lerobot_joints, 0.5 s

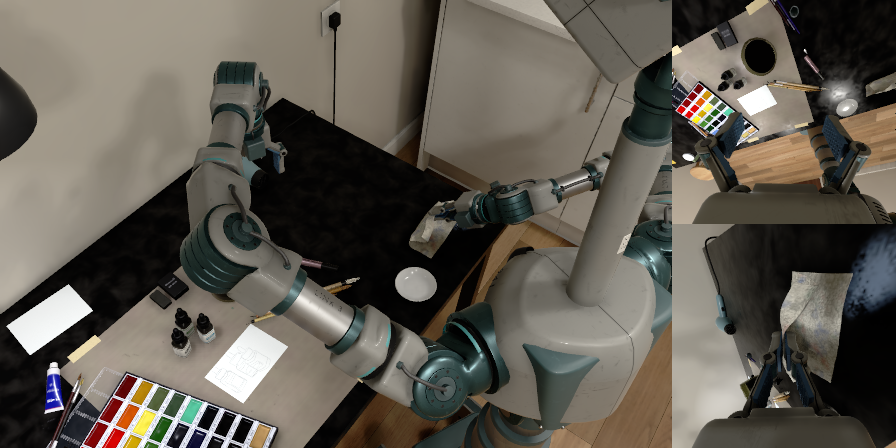R joints 77 55 -101 129 16 -52 166, 494 -133 61, 69 33 -64, -59 -26 -77, 2. L joints 144 40 -131 83 -55 90 -150, 530 298 355, 0 0 -100, 0 -100 0, 96. Torso joints 286. Camera -254 540 1197, 56 -30 -77, -47 -88 0
{"right_j1.pos": 77.4, "right_j2.pos": 55.3, "right_j3.pos": -101.4, "right_j4.pos": 128.8, "right_j5.pos": 15.5, "right_j6.pos": -52.4, "right_j7.pos": 165.7, "right_grip.pos": 2, "left_j1.pos": 143.9, "left_j2.pos": 39.9, "left_j3.pos": -130.8, "left_j4.pos": 83.3, "left_j5.pos": -54.6, "left_j6.pos": 89.8, "left_j7.pos": -149.9, "left_grip.pos": 100, "t1.pos": 286.0}

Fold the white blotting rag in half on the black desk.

{"right_j1.pos": 77.2, "right_j2.pos": 55.1, "right_j3.pos": -101.3, "right_j4.pos": 128.5, "right_j5.pos": 15.3, "right_j6.pos": -52.4, "right_j7.pos": 165.7, "right_grip.pos": 0, "left_j1.pos": 144.0, "left_j2.pos": 39.9, "left_j3.pos": -130.8, "left_j4.pos": 83.3, "left_j5.pos": -54.6, "left_j6.pos": 89.8, "left_j7.pos": -149.9, "left_grip.pos": 100, "t1.pos": 286.0}
